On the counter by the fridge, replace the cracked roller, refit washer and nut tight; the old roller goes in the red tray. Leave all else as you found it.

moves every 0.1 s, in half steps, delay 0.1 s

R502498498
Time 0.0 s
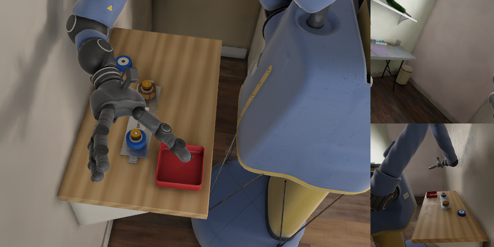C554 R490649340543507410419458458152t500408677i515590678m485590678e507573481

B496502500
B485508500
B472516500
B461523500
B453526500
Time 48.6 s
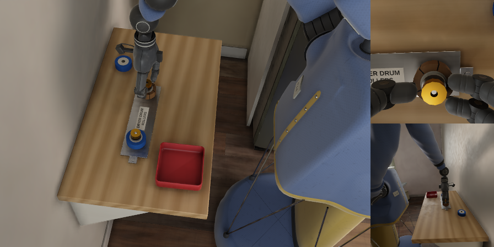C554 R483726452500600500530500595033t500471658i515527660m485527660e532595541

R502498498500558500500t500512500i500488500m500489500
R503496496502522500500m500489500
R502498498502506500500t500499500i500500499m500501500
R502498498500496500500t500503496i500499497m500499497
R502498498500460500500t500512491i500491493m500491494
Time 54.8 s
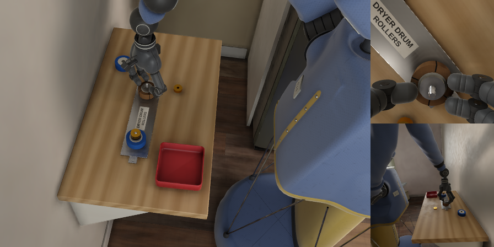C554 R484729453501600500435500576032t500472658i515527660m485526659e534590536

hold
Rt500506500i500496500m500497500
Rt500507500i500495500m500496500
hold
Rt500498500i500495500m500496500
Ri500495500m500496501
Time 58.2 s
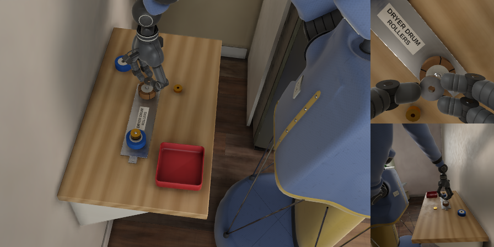C554 R486720451500600500438500578020t500475659i515519661m485517660e539586536

R584504445500528500500e494494483
R586516443500530500500e487498476
R564546458500522498500e467518477
R536572475498512498500e448538483
R513574490e449542491
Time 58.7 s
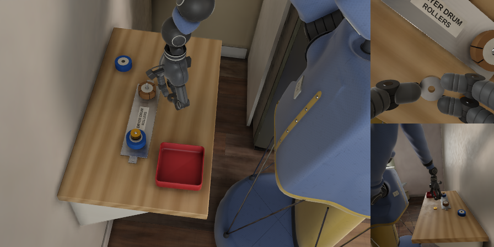C554 R505727439500600501456499590020t500475659i515519661m485517660e536585530

R504556497e462534495
R504536499e476526499
R504522497t500504499i500495498m500497499
R504510499t500501499i500498499m500499499
Rt500499500i500501500m500501500
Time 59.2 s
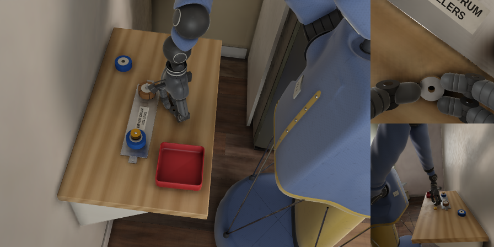C554 R506739438500600500457500590020t500475659i515519661m485517660e527592528

R500498498t500498500i500503500m500503500
Rt500496500i500504500m500504500
Rt500495500i500506500m500506500
Rt500498500i500506500m500507500
hold
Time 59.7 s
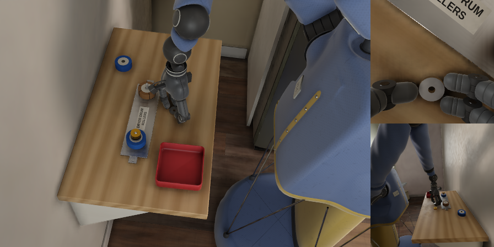C554 R506739438500600500457500590029t500471659i515524661m485522660e526593528

hold
Rt500501500
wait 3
R502488498
R502474498
R500456498
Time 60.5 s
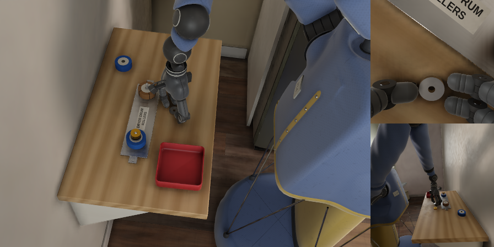C554 R506739438500600500457500590032t500472659i515527661m485526660e527592528

R496440501502502502500
R485424508501510508500e554462521
R478418517500516512500e563460529
R473426521498518514500e556470532
R471442518498516514500
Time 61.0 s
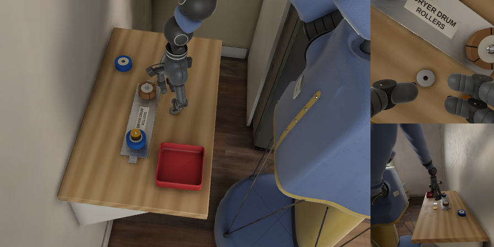C554 R502722440495600500463498593032t500472659i515527661m485526660e539584533

R476460513498512512500
R485474506501508508500
R494486501
hold
hold
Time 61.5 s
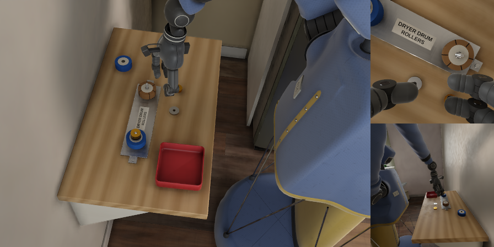C554 R497712444486599500473497596032t500472659i515527661m485526660e546580537

hold
Rt500498503i500502502m500503502
Rt500484513i500515512m500516512
Rt500464520i500539519m500539519
Rt500449516i500549516m500549516
Rt500452505i500543506m500543506
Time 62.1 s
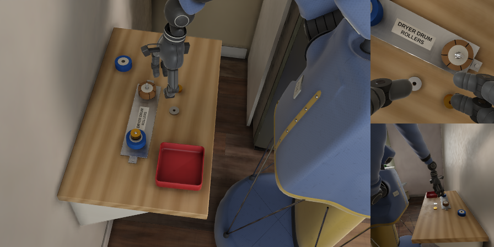C554 R497713444486599500473496596063t500457672i515542673m485542673e546580536

Rm500525500
Rt500486497i500515498m500515498
hold
Ri500505499
R500498500500504502500t500509500i500491500m500491500
